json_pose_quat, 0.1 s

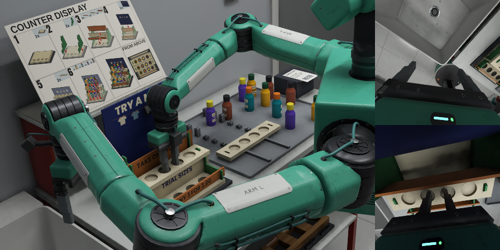R 582 -72 102, 0 0 -100, -43 -90 0, 30. L 617 344 259, 0 0 -100, 0 -100 0, 110. Base. Camera 35 1181 939, 32 -83 -46, -94 -32 -8
{"right": {"position": [0.582, -0.072, 0.102], "rotation": [0.002, -0.976, 0.220, 0.000], "gripper": 0.030}, "left": {"position": [0.617, 0.344, 0.259], "rotation": [0.000, -1.000, 0.000, 0.001], "gripper": 0.110}, "base": [0.000, 0.000, 0.000]}

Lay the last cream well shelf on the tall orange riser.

{"right": {"position": [0.582, -0.072, 0.110], "rotation": [0.003, -0.976, 0.220, 0.000]}}
